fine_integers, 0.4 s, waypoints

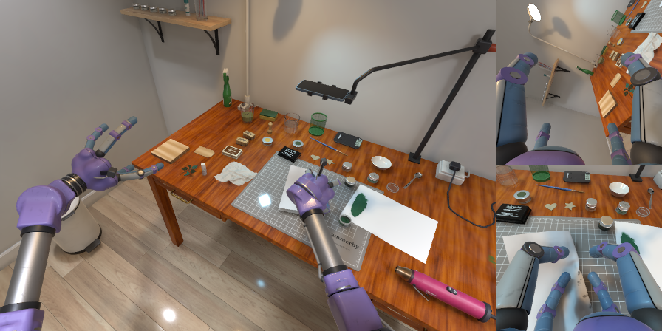R 682 -419 57, 53 -55 -64, -83 -21 -51, 61, tips 0 -40 179, 40 0 179, 0 40 179, -41 1 179. L 780 225 296, 80 -60 -7, -58 -73 -37, 195, tips 0 110 179, 110 0 179, 0 -110 179, -110 0 179. Camera 101 -16 785, 72 -15 -68, -20 -98 0
68199,-41933,5673,20339,-19497,13140,6056,0,-4000,17870,4008,0,17890,-40,4015,17897,-4052,87,17869,78002,22525,29584,18959,-10608,20070,19540,0,10979,17881,10986,4,17877,1,-10986,17877,-10986,1,17877

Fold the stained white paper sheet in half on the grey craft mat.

65370,-38516,8398,20280,-19833,13224,5992,0,-3982,17865,3971,-4,17877,-39,3999,17888,-4001,-16,17868,78009,22523,29563,18967,-10610,20064,19540,0,10979,17881,10987,4,17877,1,-10987,17877,-10986,1,17877
